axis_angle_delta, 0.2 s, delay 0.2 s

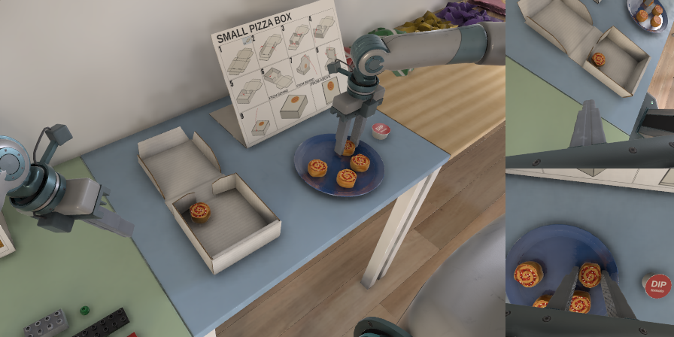R 556 -284 766, 0 0 -100, 3 -100 0, 44. L 527 305 863, 2 -47 -88, -68 -65 33, 0. Base. Camera 71 332 1421, 59 -39 -71, -54 -84 1

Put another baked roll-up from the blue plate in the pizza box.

right position: -0.2 1.8 4.0; rotation: -0.74 0.66 0.13 0.1; gripper: 4.1
left position: 0.0 0.0 0.0; gripper: 0.0
base: 0.0 0.0 0.0
